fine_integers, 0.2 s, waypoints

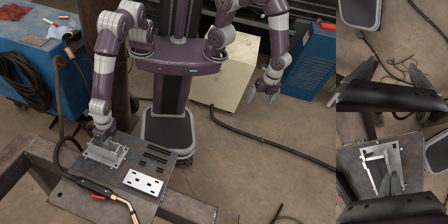R 478 -309 722, 1 0 -100, -93 37 -1, 6. L 281 385 823, 0 0 -100, 0 100 0, 94. Base. Camera 1017 -122 1528, -67 7 -74, 2 100 8
47762,-30940,72180,-17561,25973,-153,587,28145,38514,82284,-4,-31391,17,9400,0,0,0

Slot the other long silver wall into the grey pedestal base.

47834,-30940,72194,-17553,25983,-146,1587,28111,38516,82300,-2,-31405,18,9400,-1,-1,-1
